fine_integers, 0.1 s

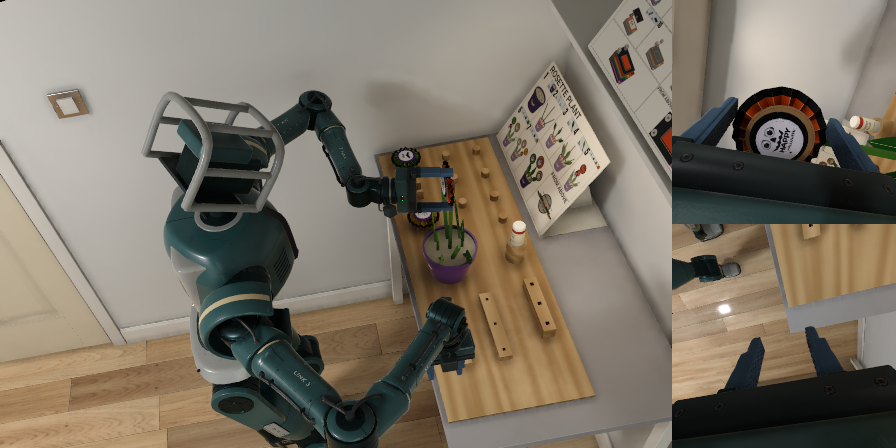R 429 -282 221, 0 0 -100, 100 -1 0, 50. L 535 104 352, 97 -23 1, 0 -2 -100, 104. Base. Camera 229 -1003 1609, 2 65 -76, 98 -15 -10
42903,-28201,22099,-22373,-22048,45,5000,53451,10407,35199,-10995,13680,-13966,10390,0,0,0

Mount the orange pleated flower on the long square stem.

42909,-28214,22104,-22374,-22051,39,5000,53459,10424,34720,-11003,13681,-13951,10000,25,-7,0
